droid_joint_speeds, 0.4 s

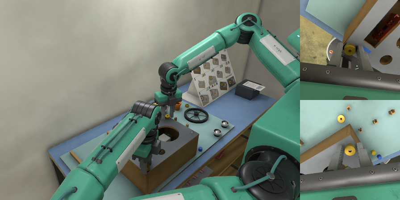R joints 121 13 -121 97 -61 66 91, 552 -6 144, 0 0 -100, -36 -93 0, 31. L joints 98 65 -90 135 98 -93 -84, 403 262 144, 0 0 -100, 42 -91 0, 31. Torso joints 547. Base. Camera 15 618 716, 62 -59 -51, -69 -72 0

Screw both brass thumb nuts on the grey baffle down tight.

[-0.20, 0.10, 0.25, 0.00, -0.23, 0.21, -1.87, 0.72, 0.06, -0.01, -0.07, 0.00, 0.01, 0.02, 1.98, 0.72, 0.000, 0.000, 0.000, 0.000]
